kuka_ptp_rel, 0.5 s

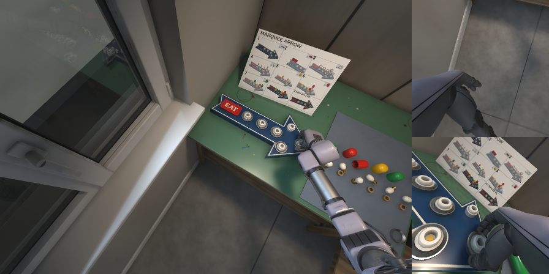R joints -11 28 78 3 -39 43, 389 -528 859, -1 0 -100, 84 -54 0, 49, tips 15 14 125, 23 78 125, 5 78 126, -12 43 56, -28 40 51. L joints -34 0 51 6 -32 0, -168 256 660, -79 -9 -61, -61 -3 79, 96, tips 15 12 123, 26 -105 124, 5 -106 125, -16 -106 122, -40 -102 103. Torso joints 646. Base. Camera 214 -15 1733, 35 -10 -93, -27 -96 0

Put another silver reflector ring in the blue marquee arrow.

R: PTP_REL {A1 0.44, A2 -0.39, A3 -1.10, A4 -0.25, A5 0.70, A6 -0.23}
R: GRIP(55.1)
R: SET_thumb({thumb_x -0.2, thumb_y -11.5, thumb_z 0.2})
R: SET_index({index_x 0.2, index_y 7.7, index_z 0.2})
R: SET_middle({middle_x 0.0, middle_y 8.7, middle_z 0.2})
